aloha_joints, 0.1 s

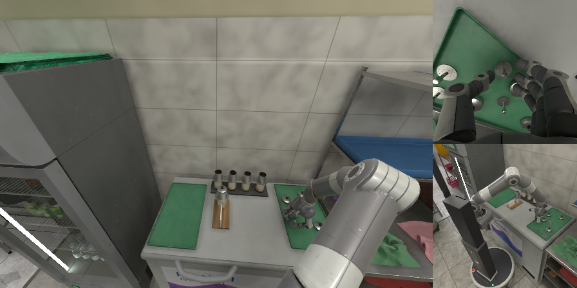R joints 64 50 22 99 -32 40 -61, 463 -408 50, 8 3 -100, 94 33 9, 40, tips 0 -33 176, 30 30 178, 0 30 178, -30 30 178. Torso joints 870. Base. Camera 28 138 901, 83 -17 -54, -20 -98 0
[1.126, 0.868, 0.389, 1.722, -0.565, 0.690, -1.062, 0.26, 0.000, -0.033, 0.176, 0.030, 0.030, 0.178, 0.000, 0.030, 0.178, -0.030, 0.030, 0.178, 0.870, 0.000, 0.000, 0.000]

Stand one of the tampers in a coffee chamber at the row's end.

[1.126, 0.866, 0.389, 1.724, -0.564, 0.688, -1.061, 0.20, 0.000, -0.028, 0.176, 0.030, 0.026, 0.178, 0.000, 0.025, 0.178, -0.030, 0.025, 0.178, 0.870, 0.000, 0.000, 0.000]
